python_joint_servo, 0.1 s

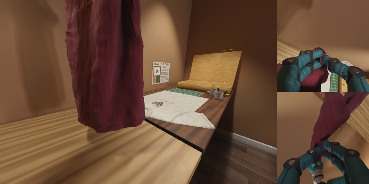R joints 149 62 -75 85 -66 72 77, 414 -6 710, 64 55 -54, -75 32 -57, 0, tips 0 -8 146, 12 6 147, -12 7 147. L joints 134 50 -68 44 -112 86 -3, 643 269 708, 83 17 -53, 54 -45 71, 0, tips 0 6 142, 12 -8 145, -12 -7 145. Torso joints 482. Base. Head 0 14. Camera 202 0 287, 97 0 -24, 0 -100 0
right.servo_j([2.609, 1.074, -1.307, 1.478, -1.150, 1.250, 1.348])
right.gripper.move(0.000)
right.move_thumb(0.000, -0.008, 0.146)
right.move_index(0.012, 0.006, 0.147)
right.move_middle(-0.012, 0.007, 0.147)
left.servo_j([2.346, 0.878, -1.181, 0.763, -1.953, 1.496, -0.055])
left.gripper.move(0.000)
left.move_thumb(0.000, 0.006, 0.142)
left.move_index(0.012, -0.008, 0.145)
left.move_middle(-0.012, -0.007, 0.145)
torso.move(0.482)
base.move(0.000, 0.000, 0.000)
head.move(0.001, 0.244)

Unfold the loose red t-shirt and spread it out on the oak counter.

right.servo_j([2.612, 1.072, -1.307, 1.479, -1.152, 1.251, 1.352])
right.move_thumb(0.000, 0.021, 0.128)
right.move_index(0.012, -0.018, 0.135)
right.move_middle(-0.012, -0.015, 0.135)
left.servo_j([2.343, 0.888, -1.179, 0.777, -1.952, 1.496, -0.051])
left.move_thumb(0.000, -0.012, 0.132)
left.move_index(0.012, 0.008, 0.137)
left.move_middle(-0.012, 0.010, 0.137)
base.move(0.026, -0.029, -0.067)
head.move(0.001, 0.241)
